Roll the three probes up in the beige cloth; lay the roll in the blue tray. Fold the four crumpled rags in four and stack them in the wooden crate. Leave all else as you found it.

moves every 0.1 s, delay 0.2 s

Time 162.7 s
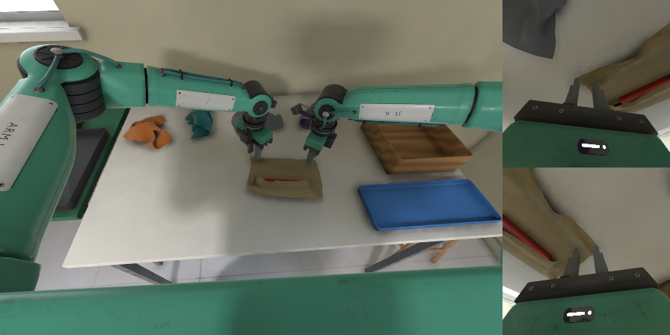C553 R553639362500600500559500580025e627554315 L505640365500600500567500426024e423552331 E497553

R502501500500511500500
hold
hold
hold
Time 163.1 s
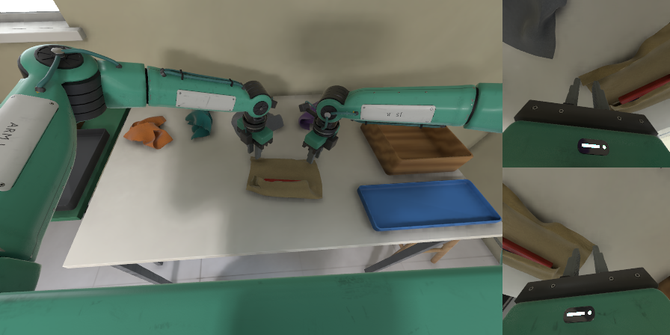C553 R554640363500600500575500567025e628555314 L505640365500600500567500426024e423552331 E497553

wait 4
R500507497 L500508496
R500515495 L502515494
R499516496 L502516495
R499510499 L500510498
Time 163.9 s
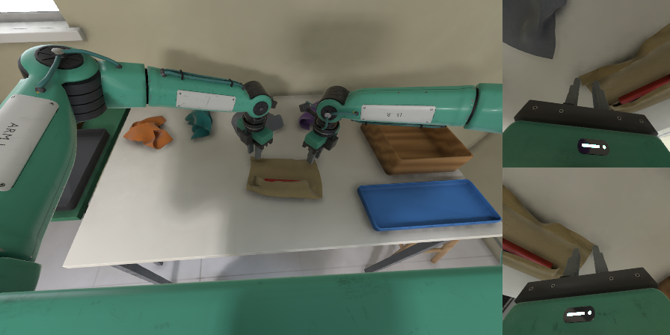C553 R555643362500600499574500567025e628557314 L506643364500600499567500426024e424555332 E497553

R499505499 L499505499
R499504498500500500493 L499501499500500500494
L500500499
R499504498499500500492 L501500499500500500493
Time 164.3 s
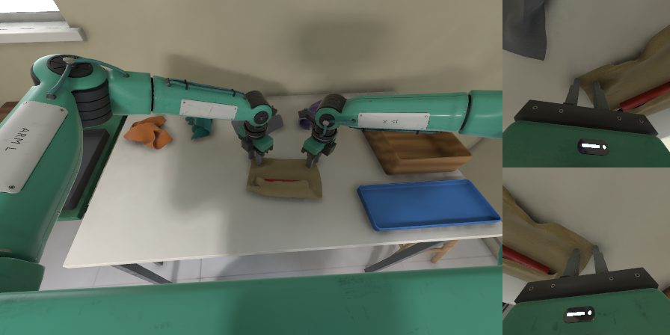C553 R554645362500600500574500567026e628558315 L506646364500600500567500426024e425556332 E497553

R498504497 L501500498
R498504497500500500496 L501500498500500500497
R498504496 L501500498
R498504496499500500495 L501500498500500500495
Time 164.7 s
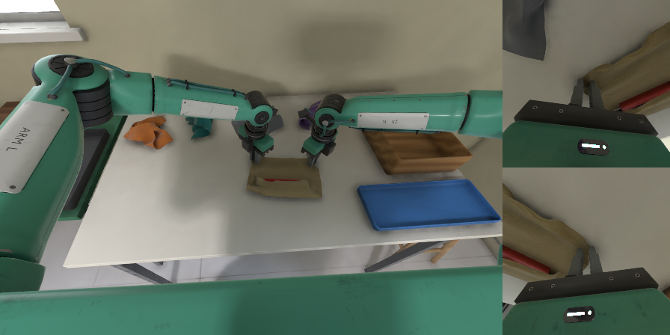C553 R554645362500600500574500567008e627558315 L506646364500600500567500426009e425556332 E497553

R497503496 L501500497
R497503496 L501499497
L501499497
hold
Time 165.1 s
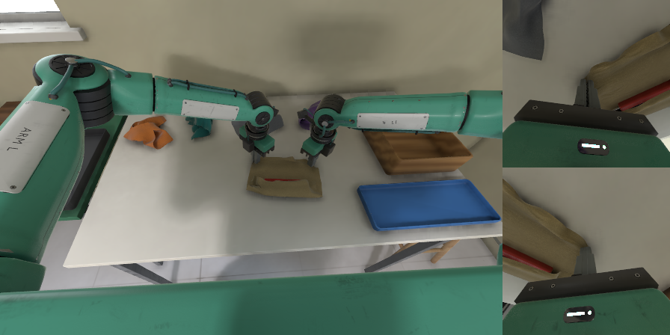C553 R553645361500600500575500567000e627558315 L507646363499600500567500426002e425556332 E497553

hold
hold
R499502498500500500514
R500502499500500500522
R501502499
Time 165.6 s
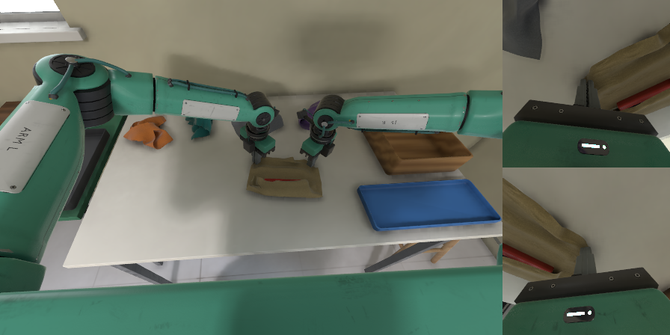C553 R553645361500600500575500567001e627558315 L507646363499600500567500426002e425556332 E497553

R502502500500500500509
R502502500
R502502501
R501503500500500499500
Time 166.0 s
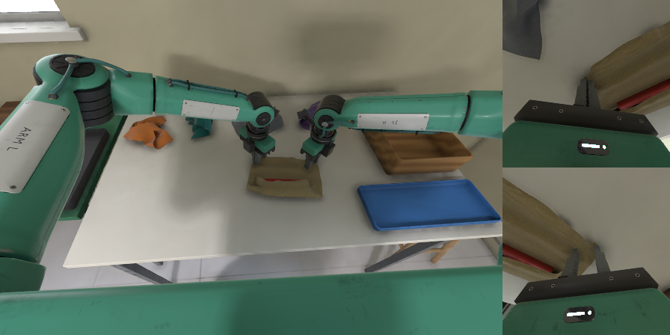C553 R554645361500600500575500567030e628558315 L507646363499600500567500426002e426556332 E497553

hold
R500503499500500499500
hold
hold
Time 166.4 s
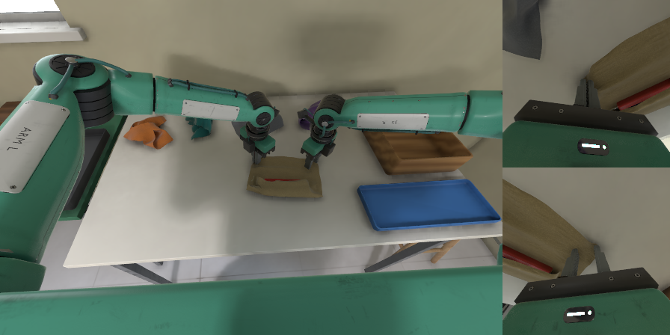C553 R554645361501600501575499566030e627558315 L507646363500600500567500426002e426556332 E497553

R500503499500500499493
R500503498500500499490
R499503498500500500494
R499503497500500500491
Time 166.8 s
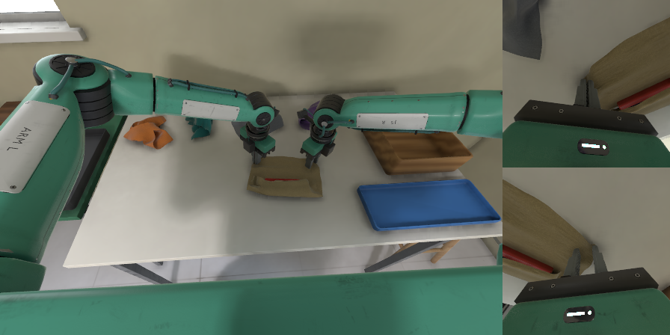C553 R554645361501600500575499566018e627558315 L507646363500600500567500426002e426556332 E497553

R499503497
R498503497500500499497
hold
R498503497500499500495
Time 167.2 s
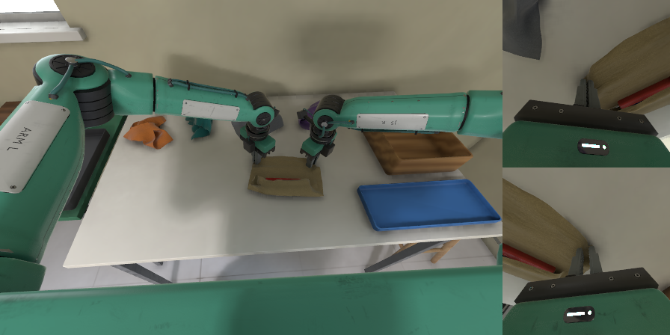C553 R553645361501600501575499566008e627558315 L507646363500600500567500426002e425556332 E497553

R498503496
R497503496
hold
hold
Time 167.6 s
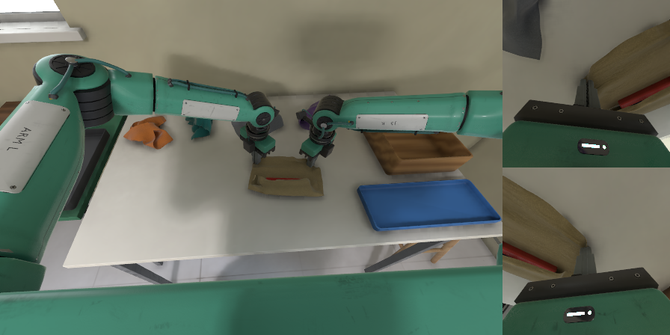C553 R552645360501600501574498567000e627558315 L507646363499600500567500426002e425556332 E497553

hold
R499498498
R499493498500500500517
R500490499
R501489500499500500528
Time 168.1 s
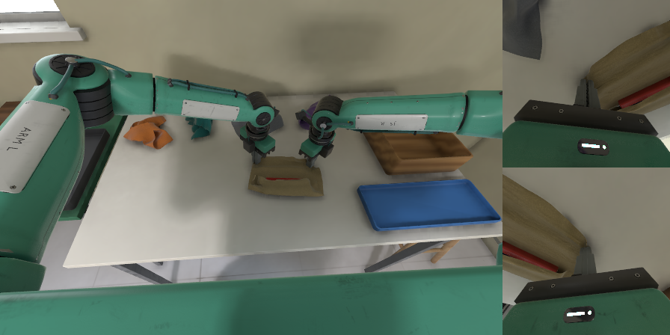C553 R552644360501600501574499567006e627558315 L507646363499600499567500426002e425556332 E497553

R502490501499500501500e501494499
R502491502
R501494501
hold
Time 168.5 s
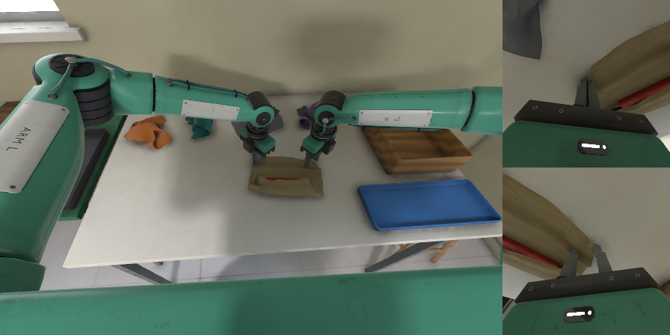C553 R553640360500600500574500567034e628555314 L507646363499600500567500426002e425556332 E497553

hold
R496507501
R494514502
R495515502
